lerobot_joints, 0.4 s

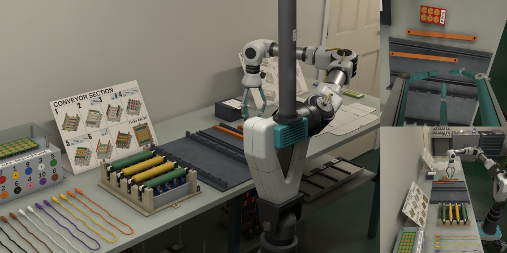R joints 132 70 -123 94 -78 91 42, 511 -402 138, 0 1 -100, -93 36 0, 35, tips 0 -24 200, 20 12 200, -21 12 200. Torso joints 276. Base. Camera -959 1253 1033, 69 -61 -39, -66 -75 1
{"j1.pos": 131.8, "j2.pos": 70.2, "j3.pos": -122.7, "j4.pos": 94.0, "j5.pos": -78.5, "j6.pos": 90.5, "j7.pos": 41.8, "grip.pos": 20, "thumb_x.pos": 0.0, "thumb_y.pos": -23.8, "thumb_z.pos": 199.7, "index_x.pos": 20.3, "index_y.pos": 12.1, "index_z.pos": 199.6, "middle_x.pos": -20.7, "middle_y.pos": 11.9, "middle_z.pos": 199.6, "t1.pos": 275.6, "forward.pos": 0.0, "left.pos": 0.0, "turn_left.pos": 0.0}

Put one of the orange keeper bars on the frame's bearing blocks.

{"j1.pos": 128.3, "j2.pos": 73.0, "j3.pos": -121.6, "j4.pos": 77.5, "j5.pos": -81.4, "j6.pos": 91.3, "j7.pos": 28.3, "grip.pos": 20, "thumb_x.pos": 0.0, "thumb_y.pos": -23.7, "thumb_z.pos": 199.7, "index_x.pos": 20.3, "index_y.pos": 12.2, "index_z.pos": 199.7, "middle_x.pos": -20.5, "middle_y.pos": 12.4, "middle_z.pos": 199.6, "t1.pos": 275.6, "forward.pos": 0.0, "left.pos": -0.1, "turn_left.pos": 0.0}
